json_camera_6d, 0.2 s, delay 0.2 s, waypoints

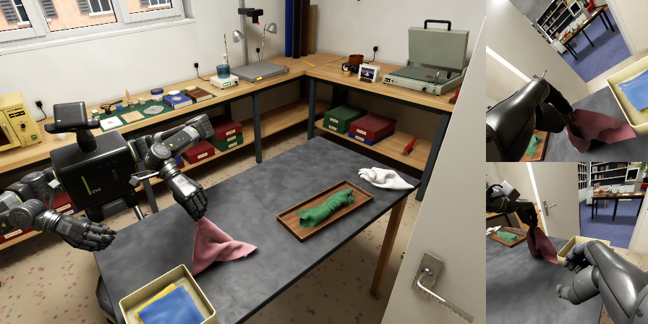R -419 216 901, 63 31 71, 69 18 -70, 36, tips 15 21 124, 21 72 125, 4 72 126, -13 73 122, -27 75 109. L -149 170 890, 34 88 33, -63 -4 77, 0, tips 13 -43 123, 17 -55 125, 3 -53 124, -12 -50 121, -28 -51 109. Base. Camera 823, -8 -84 -54
{"right": {"position": [-0.419, 0.216, 0.901], "rotation": [0.348, -0.932, 0.100, 0.690, 0.182, -0.701], "gripper": 0.036, "thumb": [0.015, 0.021, 0.124], "index": [0.021, 0.072, 0.125], "middle": [0.004, 0.072, 0.126], "ring": [-0.013, 0.073, 0.122], "little": [-0.027, 0.075, 0.109]}, "left": {"position": [-0.149, 0.170, 0.890], "rotation": [-0.696, 0.468, -0.546, -0.635, -0.044, 0.771], "gripper": 0.000, "thumb": [0.013, -0.043, 0.123], "index": [0.017, -0.055, 0.125], "middle": [0.003, -0.053, 0.124], "ring": [-0.012, -0.050, 0.121], "little": [-0.028, -0.051, 0.109]}, "base": [0.000, 0.000, 0.000]}

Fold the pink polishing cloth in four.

{"right": {"position": [-0.420, 0.216, 0.901], "rotation": [0.348, -0.932, 0.100, 0.690, 0.182, -0.701], "gripper": 0.036, "thumb": [0.015, 0.021, 0.124], "index": [0.021, 0.072, 0.125], "middle": [0.004, 0.072, 0.126], "ring": [-0.013, 0.073, 0.121], "little": [-0.027, 0.074, 0.109]}, "left": {"position": [-0.186, 0.098, 0.869], "rotation": [-0.735, 0.433, -0.523, -0.543, 0.087, 0.835], "gripper": 0.000, "thumb": [0.019, -0.072, 0.107], "index": [0.020, -0.036, 0.117], "middle": [0.004, -0.046, 0.121], "ring": [-0.012, -0.050, 0.121], "little": [-0.028, -0.051, 0.109]}, "base": [0.000, -0.001, 0.000]}
